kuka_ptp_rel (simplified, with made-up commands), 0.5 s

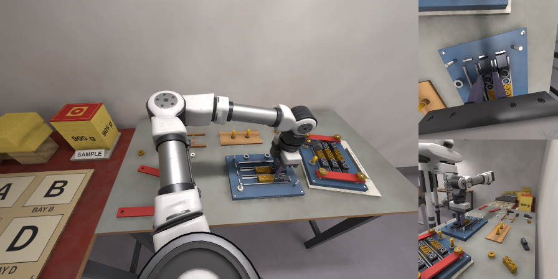R joints -13 102 92 114 79 82 -6, 556 -318 53, -1 -1 -100, -100 9 0, 20. Torso joints 609. Base. Camera 250 -12 552, 70 -11 -71, -15 -99 0

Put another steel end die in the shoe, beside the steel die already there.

PTP_REL {A1 0.17, A2 -0.54, A3 0.90, A4 0.07, A5 0.85, A6 -0.60, A7 -0.16}
GRIP(29.6)
